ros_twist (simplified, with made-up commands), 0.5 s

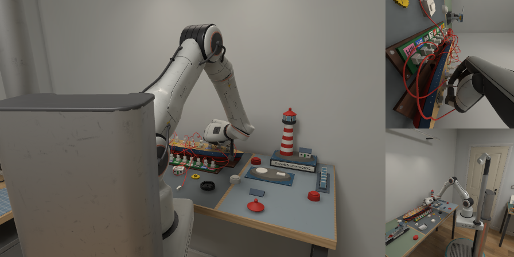R 753 -174 78, 79 -18 -59, 31 94 14, 0, tips 20 54 153, 26 80 156, 9 64 89, -14 61 79, -31 60 72. Base. Camera -491 -192 534, 95 11 -29, 11 -99 -2

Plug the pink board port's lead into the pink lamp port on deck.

twist: {linear: {x: -0.001, y: 0.000, z: -0.005}, angular: {x: 0.02, y: -0.01, z: 0.03}}
gripper: {position: 0.000}
thumb: {thumb_x: 0.000, thumb_y: 0.000, thumb_z: 0.000}
index: {index_x: 0.000, index_y: 0.000, index_z: 0.000}
middle: {middle_x: 0.000, middle_y: 0.000, middle_z: 0.000}
ring: {ring_x: 0.000, ring_y: 0.000, ring_z: 0.000}
little: {little_x: 0.000, little_y: 0.000, little_z: 0.000}
cmd_vel: {linear: {x: 0.000, y: 0.000}, angular: {z: 0.000}}
